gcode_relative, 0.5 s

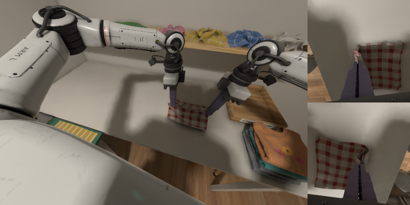R 492 -88 903, -12 16 -98, -99 -14 10, 3. L 473 76 903, -9 -18 -98, 99 10 -11, 2. Base. Head 24 49. Camera 141 31 1280, 60 27 -76, 41 -91 0

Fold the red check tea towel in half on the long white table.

T1 G91 G1 X5.3 Y0.1 Z14.7 A0.1 B-1.5 C-0.2 S0.0
T2 G91 G1 X4.7 Y0.7 Z14.7 A0.2 B-2.2 C0.3 S0.0
